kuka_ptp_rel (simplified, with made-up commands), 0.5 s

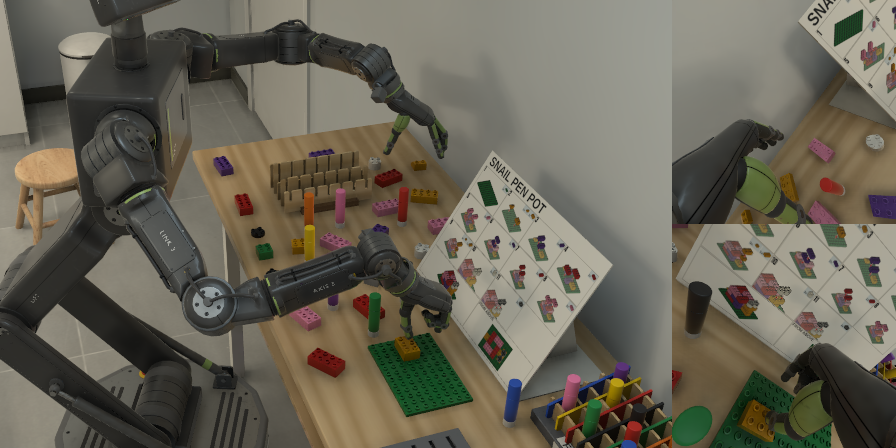R joints 42 37 -30 81 51 -69 -4, 596 -278 54, 0 -1 -100, 93 37 -1, 27, tips 15 18 125, 15 76 126, 6 44 74, -10 40 66, -21 39 59. L joints 80 42 -73 97 55 -78 54, 580 180 181, -1 -1 -100, -100 0 1, 96, tips 15 12 123, 21 -106 124, 4 -106 125, -13 -107 122, -28 -104 102. Torso joints 367. Base. Camera 483 -1619 1143, -3 84 -54, 100 5 2

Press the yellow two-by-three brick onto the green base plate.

R: PTP_REL {A1 -0.67, A2 -0.02, A3 0.30, A4 -1.74, A5 0.49, A6 1.91, A7 -1.72}
R: GRIP(26.9)
